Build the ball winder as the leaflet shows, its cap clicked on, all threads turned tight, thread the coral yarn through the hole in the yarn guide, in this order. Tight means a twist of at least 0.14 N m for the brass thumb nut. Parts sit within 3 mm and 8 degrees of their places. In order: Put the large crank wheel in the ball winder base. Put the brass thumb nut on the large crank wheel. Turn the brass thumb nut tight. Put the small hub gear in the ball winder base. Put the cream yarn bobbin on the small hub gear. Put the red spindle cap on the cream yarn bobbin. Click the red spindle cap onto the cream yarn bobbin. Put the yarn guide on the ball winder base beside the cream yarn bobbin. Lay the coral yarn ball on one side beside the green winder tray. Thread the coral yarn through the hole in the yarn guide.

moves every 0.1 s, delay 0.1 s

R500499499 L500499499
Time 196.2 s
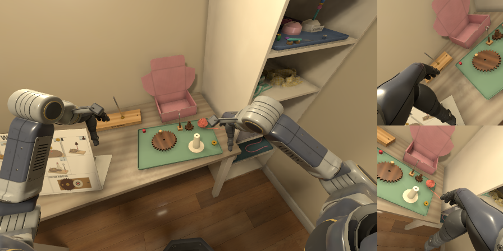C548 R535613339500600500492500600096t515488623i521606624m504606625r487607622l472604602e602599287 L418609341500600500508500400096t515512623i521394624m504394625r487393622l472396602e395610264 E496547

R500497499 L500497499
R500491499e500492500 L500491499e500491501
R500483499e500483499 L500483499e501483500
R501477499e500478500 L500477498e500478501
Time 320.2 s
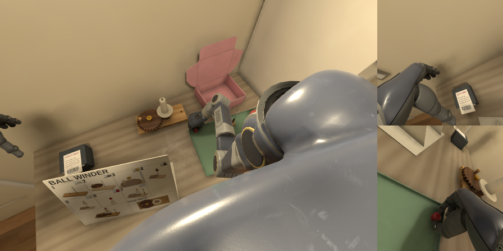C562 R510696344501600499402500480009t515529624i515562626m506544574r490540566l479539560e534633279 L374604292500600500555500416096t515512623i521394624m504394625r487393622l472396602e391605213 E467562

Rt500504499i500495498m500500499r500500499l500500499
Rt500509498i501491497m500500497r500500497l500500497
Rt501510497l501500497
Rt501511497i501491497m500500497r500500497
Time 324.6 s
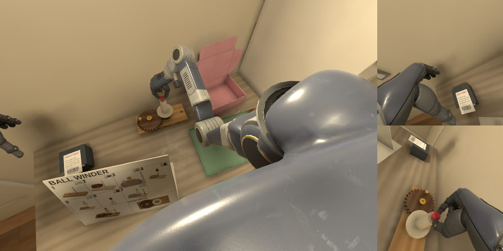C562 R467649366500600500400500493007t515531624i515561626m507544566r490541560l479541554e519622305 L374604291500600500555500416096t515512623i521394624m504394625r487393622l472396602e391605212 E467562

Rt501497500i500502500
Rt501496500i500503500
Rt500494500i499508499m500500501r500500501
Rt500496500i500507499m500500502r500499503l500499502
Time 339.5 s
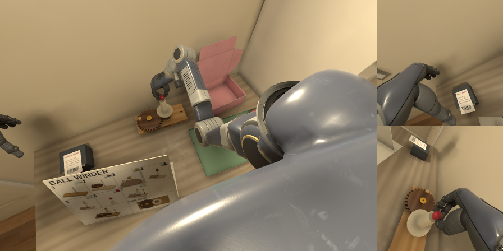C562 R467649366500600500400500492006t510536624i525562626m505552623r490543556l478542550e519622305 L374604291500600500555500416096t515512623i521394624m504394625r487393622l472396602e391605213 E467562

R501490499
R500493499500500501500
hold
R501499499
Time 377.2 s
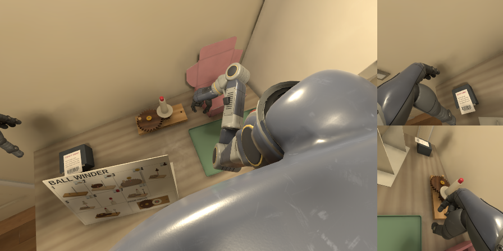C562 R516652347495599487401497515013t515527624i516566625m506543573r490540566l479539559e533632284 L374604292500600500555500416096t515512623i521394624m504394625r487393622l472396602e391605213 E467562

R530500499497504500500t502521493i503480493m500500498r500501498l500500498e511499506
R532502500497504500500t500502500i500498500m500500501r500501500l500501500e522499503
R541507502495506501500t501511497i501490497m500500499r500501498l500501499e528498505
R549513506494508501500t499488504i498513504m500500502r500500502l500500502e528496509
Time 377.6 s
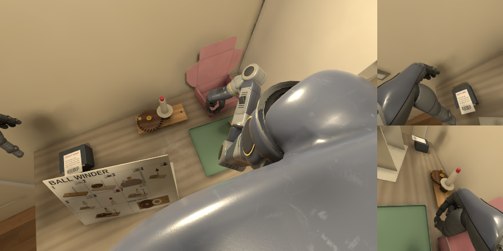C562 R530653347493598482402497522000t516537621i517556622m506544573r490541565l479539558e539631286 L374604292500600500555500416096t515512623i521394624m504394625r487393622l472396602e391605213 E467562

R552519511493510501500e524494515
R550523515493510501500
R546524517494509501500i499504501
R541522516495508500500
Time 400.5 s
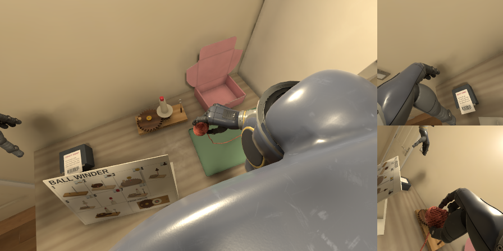C562 R512626311454588514418452531031t515516624i516578625m506545563r490543555l478542551e543622232 L374604292500600500555500416096t515512623i521394624m504394625r487393622l472396602e391605213 E467562

R505556515494513488500
R505556515493514488500t502509499i500491499
R505556515493514488500
R505556515494513488500
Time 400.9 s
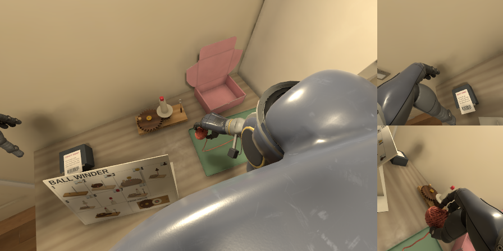C562 R514650317473596511419471551030t516516624i515578625m506545563r490543555l478542551e545618226 L374604292500600500555500416096t515512623i521394624m504394625r487393622l472396602e391605213 E467562

R505556516494513488500
R505555516494513488500
R505552514494512489500t500509499
R504547512495510490500
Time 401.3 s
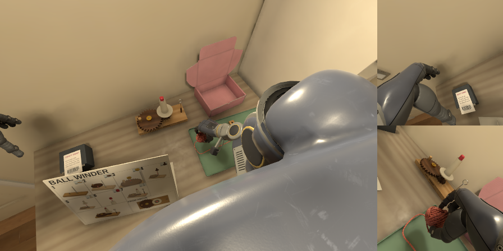C562 R516675324491600504427491568030t517516624i515577625m506545563r490544555l478542551e545620229 L374604292500600500555500416096t515512623i521394624m504394625r487393622l472396602e391605213 E467562

R503536509497507493500
R502524504498504496500
R502513500
hold
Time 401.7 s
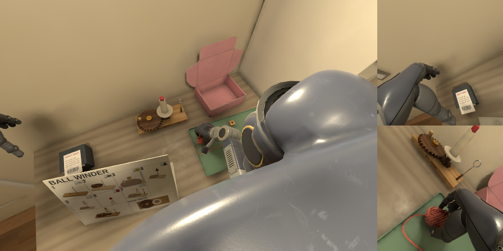C562 R518689327501600500433501575030t517517624i515577625m506545563r490543555l478542551e543624234 L374604292500600500555500416096t515512623i521394624m504394625r487393622l472396602e391605213 E467562

hold
Rt499508499
R501500500
hold
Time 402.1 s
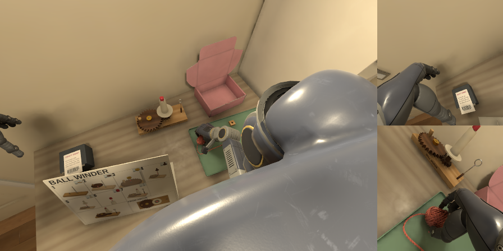C562 R518690327501600500433501575029t516517624i515577625m506545563r490544555l478542551e543624235 L374604292500600500555500416096t515512623i521394624m504394625r487393622l472396602e391605213 E467562

hold
R501500500
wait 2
R497488502 L510499509500502500500
R491474504 L519500519500504500500
R486461506 L528501529500506500500
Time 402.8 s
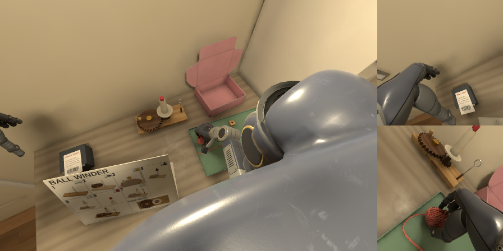C562 R517688328501600500433501575029t515517624i515577625m506545563r490544555l478542551e543624235 L376604294500600500554500416096t515512623i521394624m504394625r487393622l472396602e391605214 E467562

R482452508 L534501536500507500500
R481448509500499501500 L535501537500508501500e499492528
R481447508 L532500533501507501500e500492525
R481446507 L525500524501505500500e501495520
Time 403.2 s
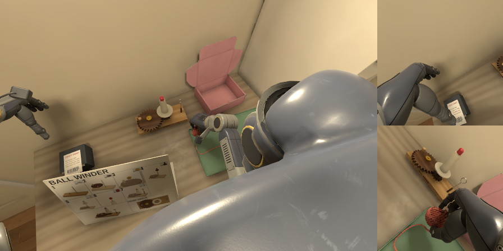C562 R509668331500600500433500574029t515517624i515577625m506545563r490543555l478542551e543626238 L389605308500600499545500410096t515512623i521394624m504394625r487393622l472396602e390603226 E467562

R480447507 L517500515501504500500
R478448508 L508500507
R474450510500499500500
R468455513 L501499499
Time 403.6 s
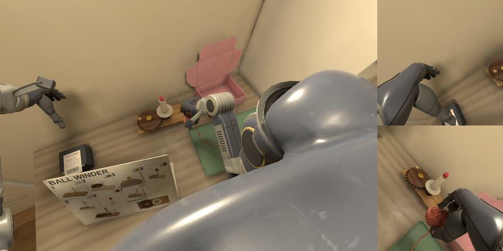C562 R500644335500600500433500574029t515517624i515577625m506545563r490543555l478542551e541631254 L396605316499600500539500408096t515512623i521394624m504394625r487393622l472396602e390601232 E467562

R463462515
R460471516
R460478516500499501500
R469484512
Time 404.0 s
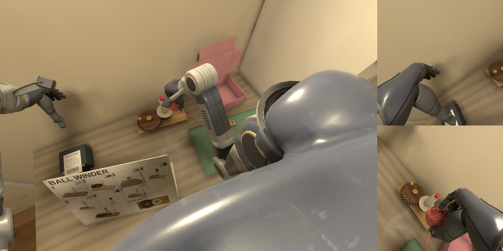C562 R484627341500600500432500574029t515517624i515577625m506545563r490544555l478542551e534632282 L397605316500600500539501408096t515512623i521394624m504394625r487393622l472396602e391601232 E467562

R480489507
R491494503
R498498500
hold
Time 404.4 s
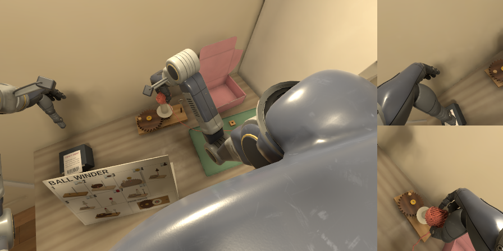C562 R474622345500600500432500573029t515517624i515577625m506545563r490543555l478542551e528629292 L397605316500600500539501408096t515512623i521394624m504394625r487393622l472396602e391601232 E467562

hold
hold
hold
hold
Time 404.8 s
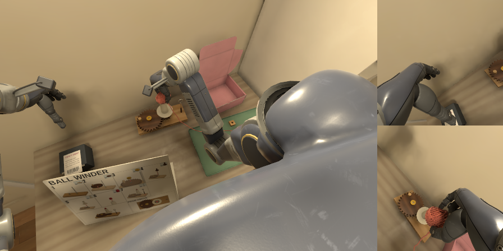C562 R473622345499600500432499573029t515517624i515577625m506545563r490544555l478542551e528629292 L397605316500600500539501408096t515512623i521394624m504394625r487393622l472396602e391601232 E467562

hold
hold
hold
hold
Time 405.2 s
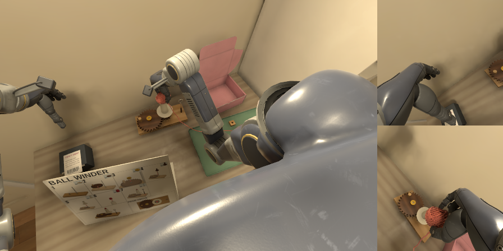C562 R473622345499600500432499573029t515517624i515577625m506545563r490544555l478542551e528629292 L397605316500600500539501408096t515512623i521394624m504394625r487393622l472396602e391601232 E467562

hold
R508510494
R516523488
R523533483
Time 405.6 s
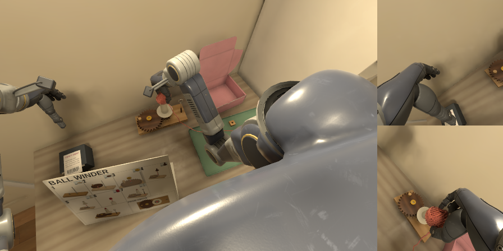C562 R475624344500600500432500573029t515517624i515577625m506545563r490544555l478542551e530630289 L397605316500600500539501408096t515512623i521394624m504394625r487393622l472396602e391601231 E467562

R528540479
R530544478500500499500
R530545478 L501499499
R530546477
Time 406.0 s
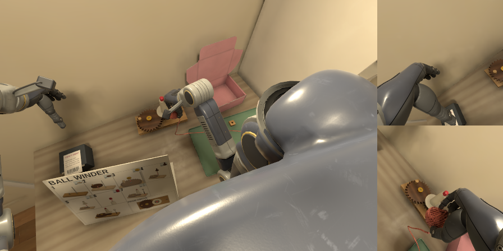C562 R486641336500600500432500573029t515517624i515577625m506545563r490544555l478542551e540633265 L397604316500600500539501408096t515512623i521394624m504394625r487393622l472396602e391601232 E467562

R530546477
R531546478e507480449
R532546480
R534545486
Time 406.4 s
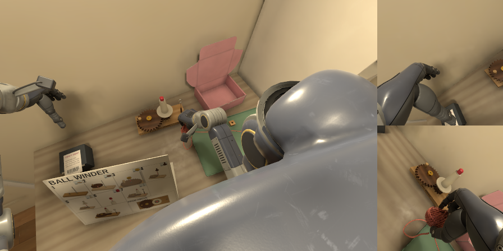C562 R499662327500600500432500573029t515517624i515577625m506545563r490544555l478542551e547626239 L397604316500600500539501408096t515512623i521394624m504394625r487393622l472396602e391601232 E467562

R537543492
R535540496
R530536497
R518527498
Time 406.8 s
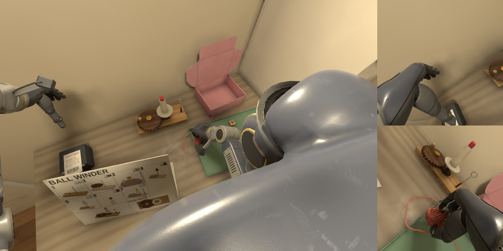C562 R514682322500600500432500573029t515517624i515577625m506545563r490544555l478542551e548621230 L396604316500600501539501408096t515512623i521394624m504394625r487393622l472396602e391601232 E467562

R507518499
R502509499
hold
hold
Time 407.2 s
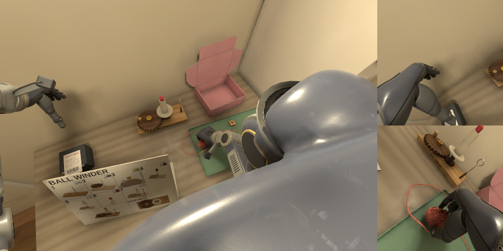C562 R519690322500600500432500573029t515517624i515577625m506545563r490544555l478542551e549621231 L396604316500600500539501408096t515512623i521394624m504394625r487393622l472396602e391601232 E467562

hold
Rt500506500i500494500
R501499499t500502500i500498500
R501496499t500499500i500501500
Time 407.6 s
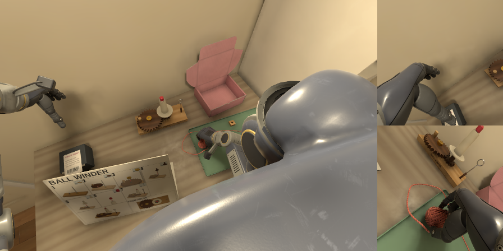C562 R519690322500600500432500573029t515517624i515577625m506545563r490544555l478542551e549621231 L396604316500600501539501408096t515512623i521394624m504394625r487393622l472396602e391601232 E467562

R501492499499499501500t500498500i500502500
R501479500t500497500i500503500
R500466502500499500500t500496500i500504500
R499456509500496500500t500488500i500511500m500499505r500498504l501498503
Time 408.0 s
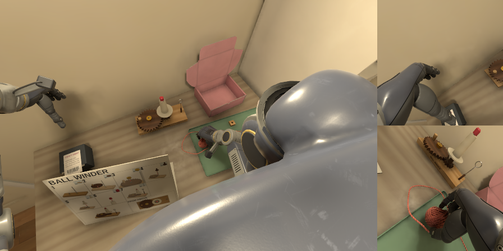C562 R519686322500600499431500572033t515515624i515580626m506545563r490544555l478542551e549620230 L396604316500600500539501408096t515512623i521394624m504394625r487393622l472396602e391601232 E467562

R497451519500492500500t500484500i500515500m500499506l500499503
R495452530500487500500m500500506r500498507l501498505
R494459537500484500500m500500506l500499503
R492473542500482500500m500500505r500500502l500500502
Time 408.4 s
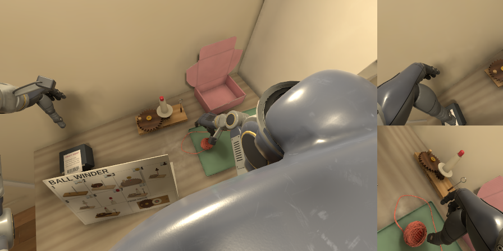C562 R518665331500600500423500564055t515500624i515595626m506544568r490541560l478540554e546627241 L396604316500600501539501408096t515512623i521394624m504394625r487393622l472396602e390601232 E467562

R492487544499481500500m500499504r500500502l500500502
R494494535499484500500
R496497523500489500500
R499499511501495500500r500500502l500500502
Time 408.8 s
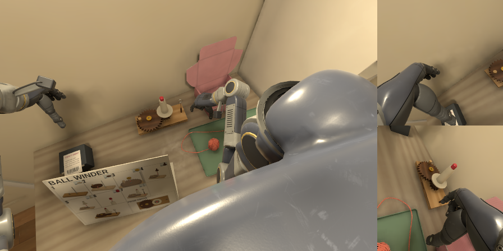C562 R515658348500600499409500541057t515497624i515596626m506543574r490541564l478540557e535633270 L397605316500600500539501408096t515512623i521394624m504394625r487393622l472396602e391601231 E467562

R500499502
hold
Rr500499501l501499501
hold
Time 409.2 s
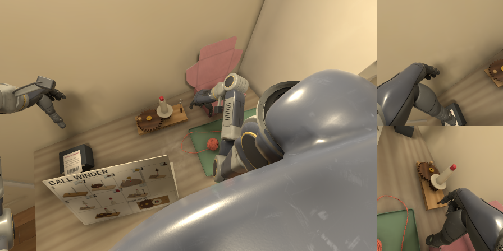C562 R514657351500600500407500537057t515497624i515596626m506543574r490541565l478540559e533633274 L397604316500600501539501408096t515512623i521394624m504394625r487393622l472396602e391601232 E467562

hold
R500500499
hold
hold
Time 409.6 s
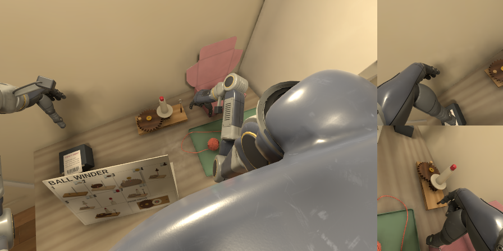C562 R514658351500600500407500537057t515497624i515596626m506543574r490540566l479539560e533633274 L397604316500600500539501408096t515512623i521394624m504394625r487393622l472396602e391601232 E467562

hold
hold
Le490487494
Le480475487
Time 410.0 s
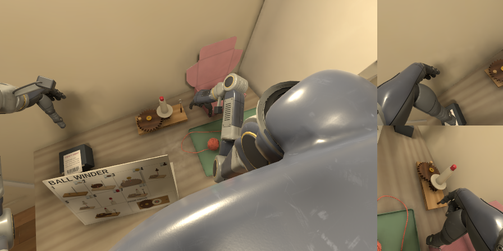C562 R514658351500600500407500537057t515497624i515596626m506543574r490540566l479539560e533633274 L397604316500600501539501408096t515512623i521394624m504394625r487393622l472396602e391601232 E467562

Le478469486
Le480467487
Le482464487
Le485462489
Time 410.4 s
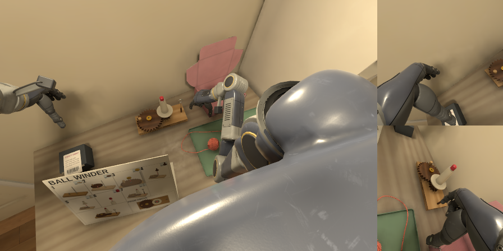C562 R514657351500600500407500537057t515497624i515596626m506543574r490540566l479539560e533633274 L397604316499600500539501408096t515512623i521394624m504394625r487393622l472396602e382588226 E467562

Le487460490
Le490459492
Le492456492
L501499499e495456494
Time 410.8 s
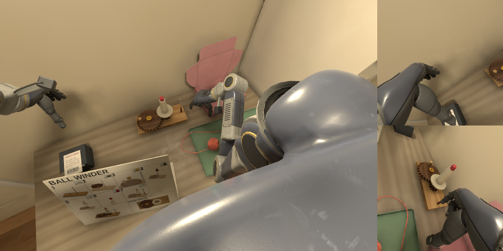C562 R514658351500600500407500537057t515497624i515596626m506543574r490540566l479539560e533633274 L397605316499600500539500408096t515512623i521394624m504394625r487393622l472396602e376571221 E467562

Le499459498
Le500472498
hold
hold
